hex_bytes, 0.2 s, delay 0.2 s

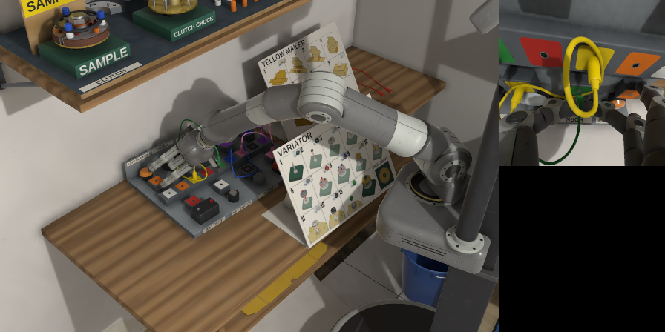R -226 1187 1502, -50 77 40, -65 -3 -76, 4, tips 0 -17 159, 30 94 177, 0 10 161, -30 94 177. Base. Camera 2116, -1 63 78, 100 1 0

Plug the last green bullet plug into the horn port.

8097FE80F800800800FFF8008008008008008008007F4800800800800800800800
